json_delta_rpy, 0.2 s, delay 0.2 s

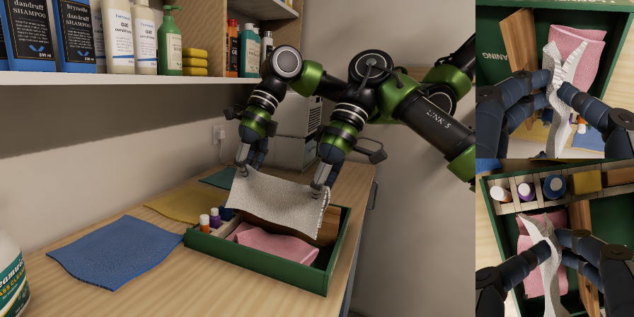R 626 131 184, 21 -16 -96, -10 -99 14, 1, tips 0 -10 143, 12 6 146, -12 10 144. L 462 142 170, 25 -16 -96, 10 99 -14, 2, tips 0 10 143, 12 -11 145, -12 -9 146. Base. Camera 371 696 386, 43 -86 -27, -89 -45 2

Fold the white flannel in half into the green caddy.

{"right": {"position": {"x": 0.6, "y": -6.6, "z": -9.1}, "rotation": {"roll": -4.6, "pitch": 0.2, "yaw": -0.4}, "grip": 0.00}, "left": {"position": {"x": -0.2, "y": -6.3, "z": -8.3}, "rotation": {"roll": -5.0, "pitch": 0.9, "yaw": -0.9}, "grip": 0.00}}
